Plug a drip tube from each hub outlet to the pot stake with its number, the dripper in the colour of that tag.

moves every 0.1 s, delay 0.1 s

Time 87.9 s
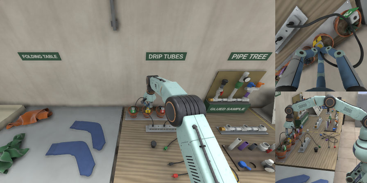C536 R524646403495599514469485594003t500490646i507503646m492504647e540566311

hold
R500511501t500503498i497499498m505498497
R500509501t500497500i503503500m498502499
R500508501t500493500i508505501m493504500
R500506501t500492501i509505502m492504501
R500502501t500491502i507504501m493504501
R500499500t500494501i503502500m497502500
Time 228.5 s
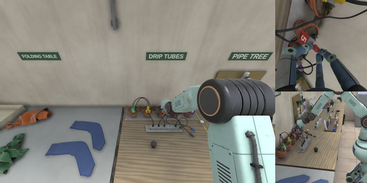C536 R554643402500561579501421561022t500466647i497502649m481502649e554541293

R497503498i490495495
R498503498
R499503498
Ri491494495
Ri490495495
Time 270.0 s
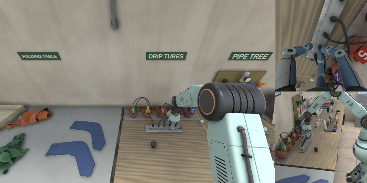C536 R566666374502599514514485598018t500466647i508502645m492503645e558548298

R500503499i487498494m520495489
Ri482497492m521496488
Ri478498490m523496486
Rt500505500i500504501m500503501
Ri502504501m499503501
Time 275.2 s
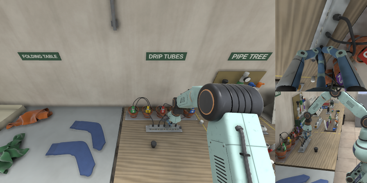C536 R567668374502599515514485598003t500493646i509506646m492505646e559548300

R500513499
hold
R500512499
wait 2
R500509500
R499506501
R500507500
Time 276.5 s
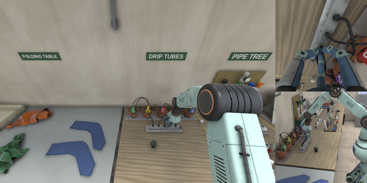C536 R567668374502599515514485598003t500493646i509506646m492505646e559549300

R499513499
R499513499
hold
R501511499
hold
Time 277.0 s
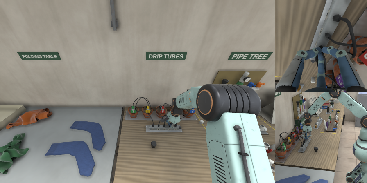C536 R566669374502599515514485598003t500493646i510506646m492505646e559549300

hold
R500510499
Rt500496500i500499499m500499499
R500508500t500482502i512506501m487507501
R500507500t500473501i520511501m478512501
R500504500t500476501i521511501m478513501
R501498500i513507500m481511500
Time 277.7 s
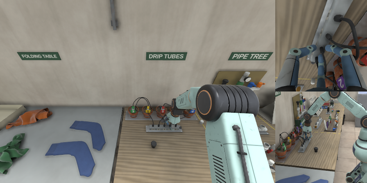C536 R566671373502599514514486598042t500469647i526515647m477513646e559550300

R502497500m485509500
R502497500t500499500i503501500m488507500
R501496500i502501500m490505500
R501495500i501500500
R501492498i499500500m495502500
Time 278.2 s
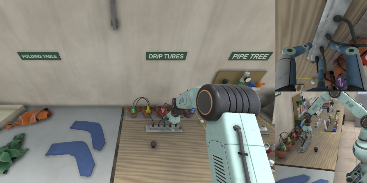C536 R566669373502599514514486598060t500464647i532518647m465521646e559549300

R502488494i499500500
R501485483m498501500
R502483473499501500500m499500500
R507481467499502500500
R514478467499503500500m502497501
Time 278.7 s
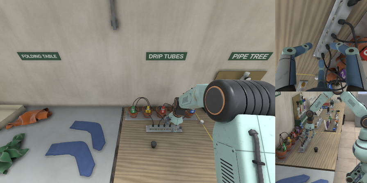C536 R568661363502599514515486598060t500464647i531518647m464521646e559540291

R525475470500506500500m504497501
R535474473501508500500m505497501
R540474475502509500500m503498500
R543475477502510499500
R546479481502511498500
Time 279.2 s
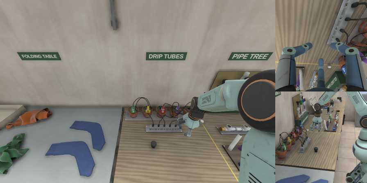C536 R584648349503599516528484595057t500464647i531518647m468518647e563530278

R548484485502511498500m501500500
R551490489502511498500
R553494492502511498500
R553497495502510498500
R553500497502509498500
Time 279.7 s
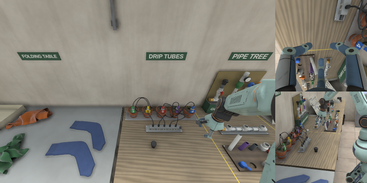C536 R614641342510598519547478585056t500464647i531518647m469518647e572528271

R554501498502509498500
R554500498503509498500
R554500497503509497500
R553501497503508497500
R553501497503508497500
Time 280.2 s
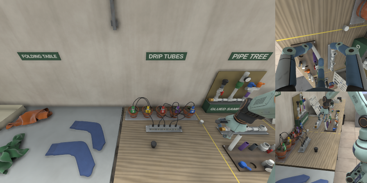C536 R644642341517596522559473576056t500464647i531518647m469518647e584533274

R551500497503507497500
R541500498502504497500
R528500499501502498500
R515500499501502499500
R506500500501501499500
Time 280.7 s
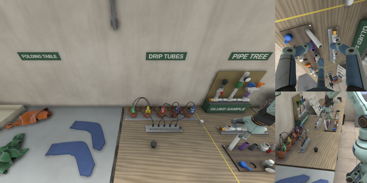C536 R663642340521595523564469570056t500464647i531518647m469518647e593538275

hold
hold
hold
R501507499497501502500t500504499i496497499m504498499
R502514498495502505500t500513496i485491495m515491495
R503521499494503506500t500505499i495497499m506497499
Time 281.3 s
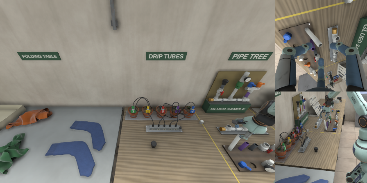C536 R664643340521595522565470570054t500465647i530518647m470518647e594539276

R503525499494503506500t500513496i484491494m516490494
R503524500496502504500t500496502i505503502m495503502
R502520502498501501500i506503503
R501515502
R501509501
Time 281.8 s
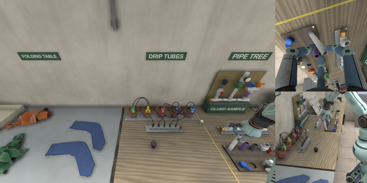C536 R665655339514598513570481569041t500470646i524514646m476514646e601549282

R501505500
hold
hold
R500500501
hold
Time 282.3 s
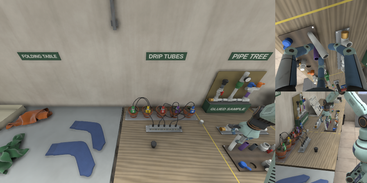C536 R665657339514598513570481569045t500469647i526515647m474515646e601549283

hold
R500501500t500505500i495497500m503498500
R499501500
Rt500505500i495497500m504498500
Rt500505500i495497500m504498501
Rt500505500i495497500
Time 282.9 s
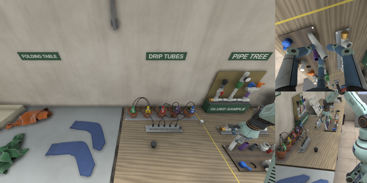C536 R665658340514598513570481569036t500474647i522512647m477513646e601549283

Rt500505500i495497500m504498500
Rt500505500i495497500m505497500
Rt500505500i495497500m505497500
Rt500505500i495497500m505497500
Rt500505500i499500499m501500499
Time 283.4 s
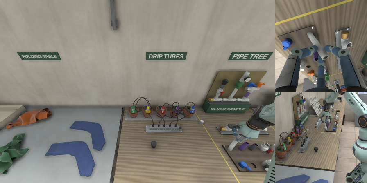C536 R665658340514598513570481569022t500481647i516509647m482511647e601549283

Rt500503500
Rt500502498i494497497m506496497
Ri493496497
Rt500501499
Rt500502499i494498498m506498498
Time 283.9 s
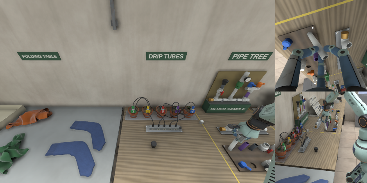C536 R665658340514598513570481569019t500483646i515508647m482509647e601549283

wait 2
R499500499501500499500
R498500498502500498500
R496499496503500497500
R495499495504500495500
R494500495506500494500
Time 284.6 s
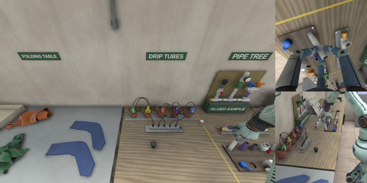C536 R664657338519597518569474568019t500484646i515508647m482510647e599546281

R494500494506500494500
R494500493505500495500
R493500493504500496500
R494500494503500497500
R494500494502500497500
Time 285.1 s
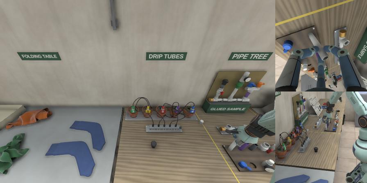C536 R661657335527593526566462565019t500484646i514508647m482510647e595540278

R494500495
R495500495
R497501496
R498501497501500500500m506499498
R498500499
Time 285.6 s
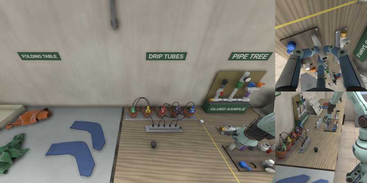C536 R659657333529592527565460565018t500484646i514507647m482510647e593539276

Rt500501500
R499501500
Ri494499498
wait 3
Ri495499499m504499499
Ri498500500m502499500
Rt500499500i501501500m499501500
Rt500496500i503502500m497502500
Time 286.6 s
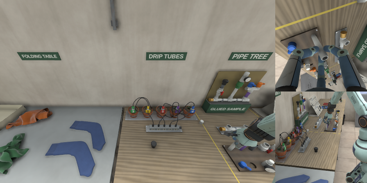C536 R658657333529592528565460564019t500485646i515508647m482510647e593538276

Rt500494500i505502499m496503499
Rt500483500i515509499m486508499
Rt500481501i516510500
Ri513508500
hold
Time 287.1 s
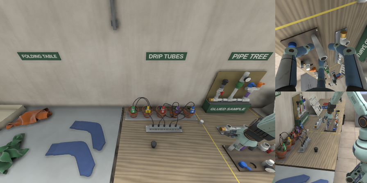C536 R658657333529592528565460564052t500466647i529516647m470518646e593538276

hold
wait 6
R500499500
R500497500
R500493500
R500486500
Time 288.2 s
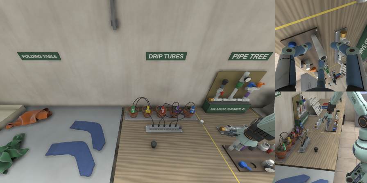C536 R658656333529592528565460564060t500462647i533519647m467519646e592538275

R500479499
R499470499
R496464497501500499500
R490462493501499499500
R483463488501498499500
